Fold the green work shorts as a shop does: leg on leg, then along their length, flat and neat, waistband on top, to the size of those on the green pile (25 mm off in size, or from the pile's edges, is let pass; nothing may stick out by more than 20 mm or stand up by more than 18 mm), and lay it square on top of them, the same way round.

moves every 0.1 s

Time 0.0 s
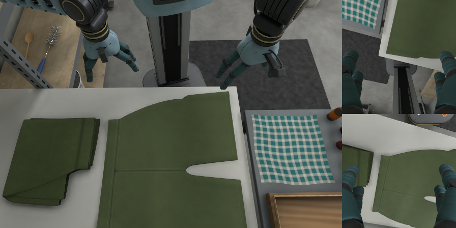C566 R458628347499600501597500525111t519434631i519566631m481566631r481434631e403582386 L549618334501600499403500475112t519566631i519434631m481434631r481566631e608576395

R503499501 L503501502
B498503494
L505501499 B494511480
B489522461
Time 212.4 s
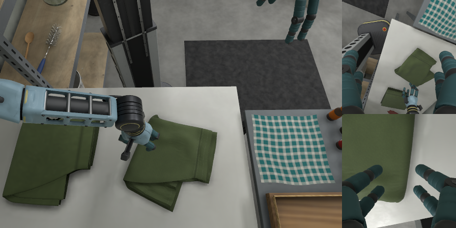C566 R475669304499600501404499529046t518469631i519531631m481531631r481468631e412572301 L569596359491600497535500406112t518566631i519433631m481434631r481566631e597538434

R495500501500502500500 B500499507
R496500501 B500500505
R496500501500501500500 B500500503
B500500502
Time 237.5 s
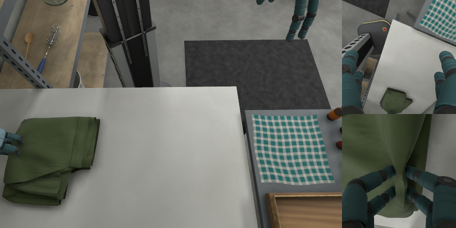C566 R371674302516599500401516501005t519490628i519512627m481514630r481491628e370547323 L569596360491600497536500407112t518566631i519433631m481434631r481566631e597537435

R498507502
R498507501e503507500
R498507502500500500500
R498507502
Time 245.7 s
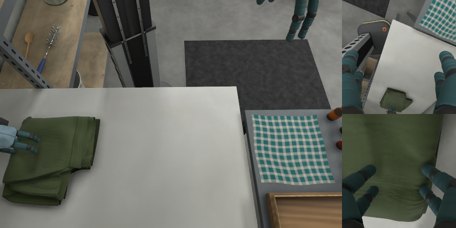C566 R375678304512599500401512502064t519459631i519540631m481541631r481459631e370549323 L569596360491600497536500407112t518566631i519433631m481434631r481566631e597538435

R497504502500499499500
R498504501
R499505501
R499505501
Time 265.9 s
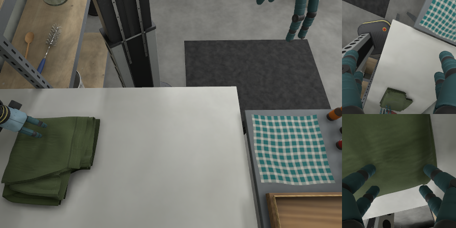C566 R378674321503599512407499536067t519459631i519543631m481541631r481460631e369544324 L569596360491600497536500407112t518566631i519433631m481434631r481566631e597538435

Rr500499500
R500499501
hold
hold
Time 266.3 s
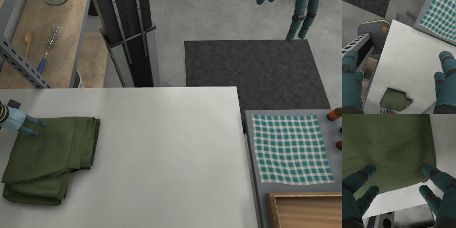C566 R378673321503599512407499536065t518459631i519541631m481541631r481459631e368544324 L569596360491600497536500407112t518566631i519433631m481434631r481566631e597538435

R502497499500498500500t500494500i500506500m500506500r500494500
R505494497501496501500t500482500i500518500m500518500r500482500
R508491495501493501500t500477500i500524500m500525500r500476500
R509490495501492501500i500519499
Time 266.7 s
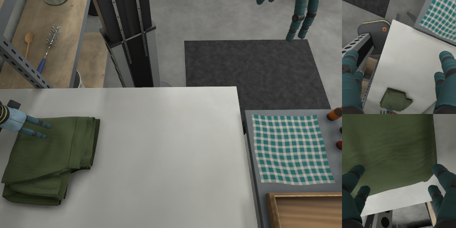C566 R380672319502599513405498531104t518439632i519560632m481560632r481441632e368543325 L569596360491600497536500407112t518566631i519433631m481434631r481566631e597538435

R510489494501491501500t500491499
R511488494502490501500m500503499
R512488494502489501500
R513487494502488501500
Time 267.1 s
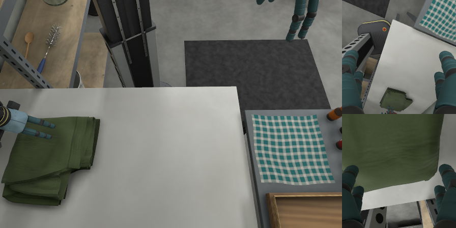C566 R384668317499599515402496520111t518434631i519566631m481566631r481434631e368541325 L569596360491600497536500407112t518566631i519433631m481434631r481566631e597538435

R514487494502488501500
R515487493502488501500
R517488493502487501500
R518489493502487501500
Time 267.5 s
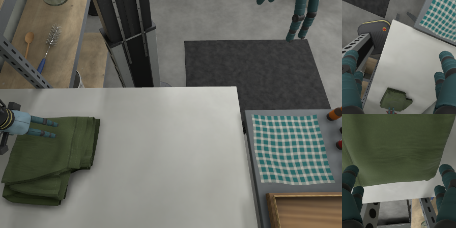C566 R389663314495598517400494505111t518434631i519566631m481566631r481434631e368539325 L569596360491600497536500407112t518566631i519433631m481434631r481566631e597538435

R519490494502486502500
R520491493502485502500
R522492494502485502500
R523494494502485501500
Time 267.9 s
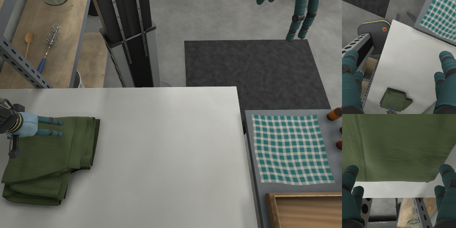C566 R395661311490598519401492488111t518434631i519566631m481566631r481434631e369541324 L569596360491600497536500407112t518566631i519433631m481434631r481566631e597538435

R525496495502484501500
R527498494502482502500
R528499495503481502500
R530500495503481502500
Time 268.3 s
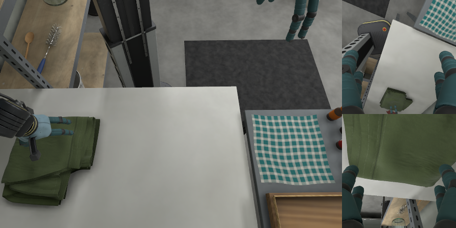C566 R404660309485597519406491468111t518434631i519566631m481566631r481434631e370546321 L569596361491600497536500407112t518566631i519433631m481434631r481566631e597538436

R532500496503481502500
R535500496503481502500
R536500497503480503500
R537500497503480503500
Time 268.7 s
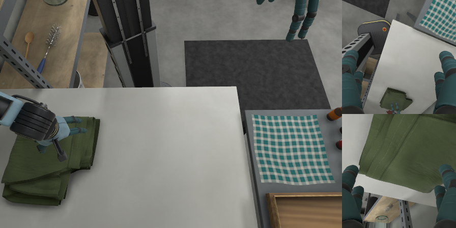C566 R416660307478596519416491447111t518434631i519566631m481566631r481434631e375554318 L569596361491600497536500407112t518566631i519433631m481434631r481566631e597538436

R537500497503480502500
R537499497503480502500
R536499498503480502500
R536500499503480502500
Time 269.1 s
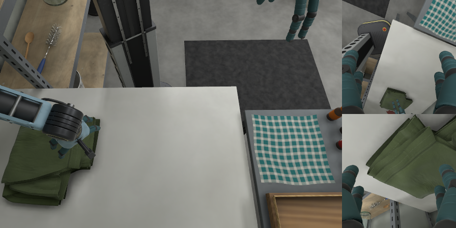C566 R428660305471594516431491428111t518434631i519566631m481566631r481434631e382563314 L569596361491600497536500407112t518566631i519433631m481434631r481566631e597538436

R534500499503481502500
R533500499503481502500
R531501500503482502500e530517489
R531503500503482502500
